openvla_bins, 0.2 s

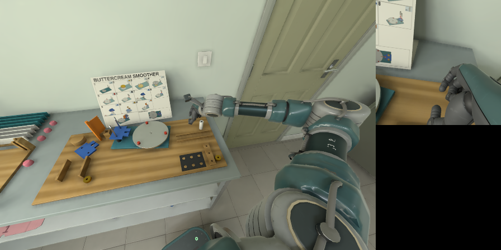R 8 -32 668, -43 61 67, 6 -72 70, 15, tips 17 26 106, 17 68 107, 6 44 73, -10 40 65, -21 39 59. Base. Head -29 46. Camera 552, 0 -69 -72

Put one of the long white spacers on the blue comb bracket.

161 126 135 129 129 131 48 128 126 129 127 130 130 128 128 128 128 128 129 128 128 129 128 128 128 128 128
